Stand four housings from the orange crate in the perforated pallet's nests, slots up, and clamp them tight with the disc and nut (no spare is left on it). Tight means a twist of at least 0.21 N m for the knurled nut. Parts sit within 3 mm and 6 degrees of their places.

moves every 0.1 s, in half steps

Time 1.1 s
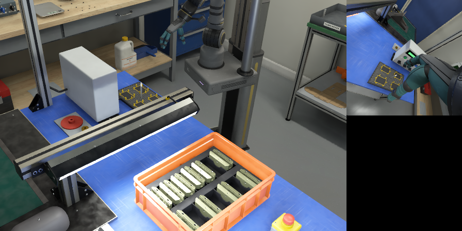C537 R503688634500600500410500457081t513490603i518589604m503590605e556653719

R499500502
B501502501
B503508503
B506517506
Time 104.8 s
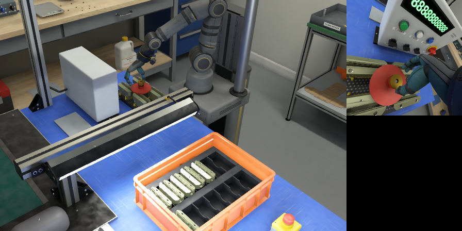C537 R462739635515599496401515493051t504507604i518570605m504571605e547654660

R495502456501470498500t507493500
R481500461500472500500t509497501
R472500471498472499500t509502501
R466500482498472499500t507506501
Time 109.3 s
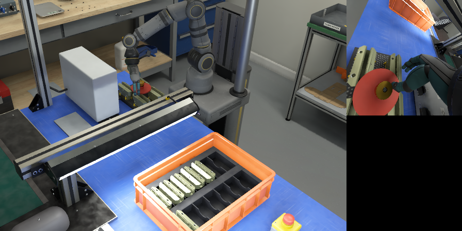C537 R462740624503599516511516402046t518512604i518570605m504571605e523654654

R537488578500476500500t494498500
R537490549t496495500
R516496518500494500500t499496500
Rt500497500
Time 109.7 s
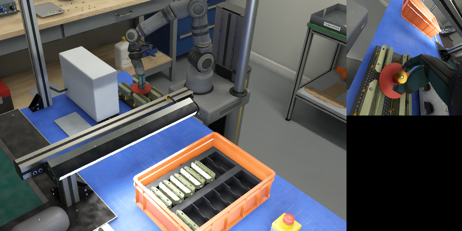C537 R467738635501599516521516404048t512510604i518570605m504571605e527653658

Rt501498500
hold
Rt501506500i500494500m500494500
Rt500512500i500489500m500489500
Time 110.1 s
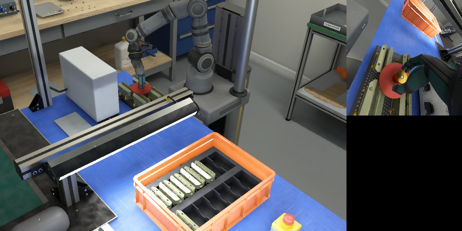C537 R467738634501599516522516404044t513511604i518567605m504568606e527653658

Rt500512500i500488500m500488500
Rt500511500i500488500m500487500
Rt500509500i500495500m500494500
Rt500497500i500499500m500494500
Rt501511497i499491497m500496498
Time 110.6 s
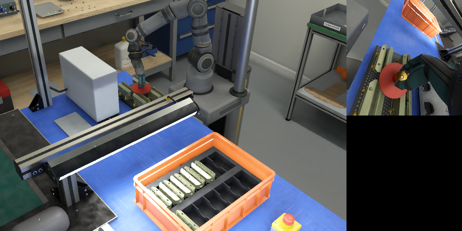C537 R467738634501599516522516404025t512519605i518557606m504556606e527653658

Rt503525491i499482494m500491496
Rt503528489i499482493m500491495
Rt502525491i499485494m500492496
R497498500500510500500t502526490i499483494m501490496
R497498497501526498500t503529489i499480493m501488496
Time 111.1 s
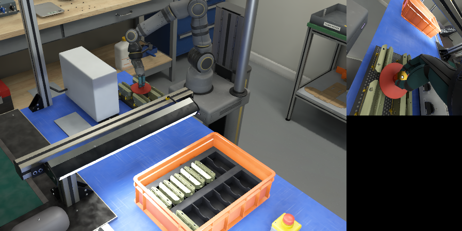C537 R467739634502599516519515403021t513522604i517555605m503556605e527653658

R497500497501552498500t503532486i499478491m501487495
R496500499501578498500t504534484i499476490
R494500500500596500500i502477490
R494500500500604500500t503534485i501478491
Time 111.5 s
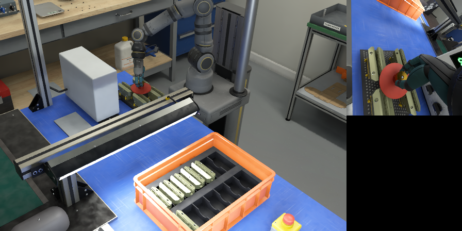C537 R467739634510599514475516404021t512521604i515554605m504555605e533653661

R494500500502598501500t503533486i499480492
R493500502502584501500t503532487i504479492m500489496
R495500503502572501500t503531487i503480492
R496500502500566500500t504529489i499483494
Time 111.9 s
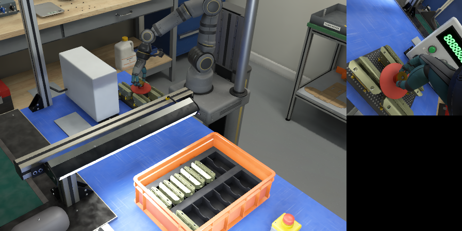C537 R467738634515599508433516428021t509521604i518553605m503556606e543653665

R495500503500564500500t506527490i498486495m501489496
R493500505500562500500t507525491m501489496
R495500503500562500500t508524492i499487495
R495500503503564500500t509523492
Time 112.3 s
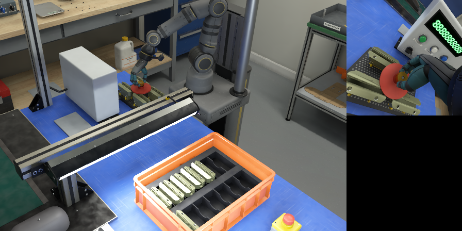C537 R466738634516599501411515457021t507521604i519553605m504557606e548654664

R496500505503564500500m499489496e525504464
R496500505503564500500t511523492i499488496
R498500506500564500500t512526491i498487495
R498500506501564498500t513528490i498486495m500487495
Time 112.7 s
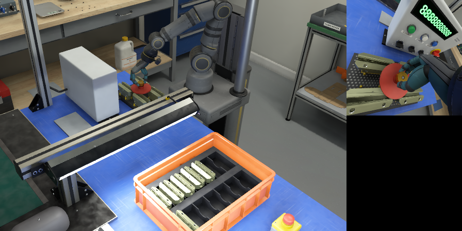C537 R466738634516599495401515492021t506521604i519552605m503557606e553654658

R498500506501554498500
R498500506501534498500
Rt516527490
hold
